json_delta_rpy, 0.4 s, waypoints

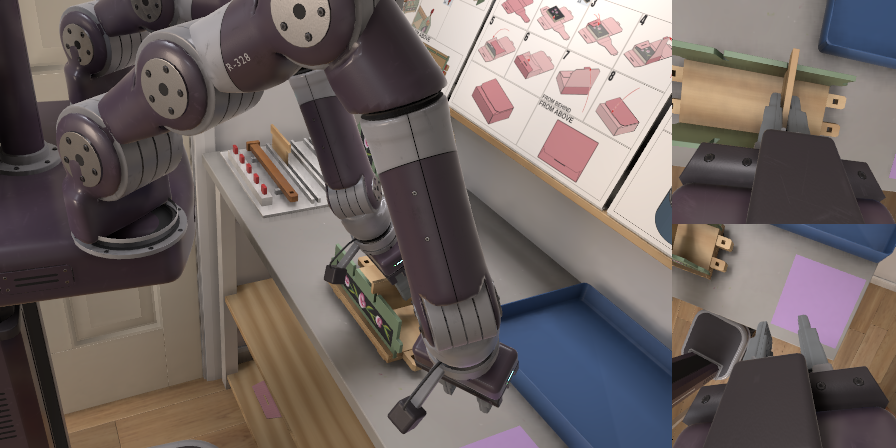R 406 -428 183, 40 30 -87, 60 -80 0, 34. L 471 -124 89, 49 6 -87, 12 -99 0, 10. Base. Camera 54 -876 734, 30 79 -53, 95 -32 7

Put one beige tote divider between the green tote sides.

{"right": {"position": {"x": 0.0, "y": 0.1, "z": 0.1}}, "left": {"position": {"x": 0.5, "y": -0.2, "z": -13.7}, "rotation": {"roll": -0.1, "pitch": -0.1, "yaw": -0.1}, "grip": 0.00}, "base": {"forward": -0.1, "left": -0.1, "turn_left": 0.0}}
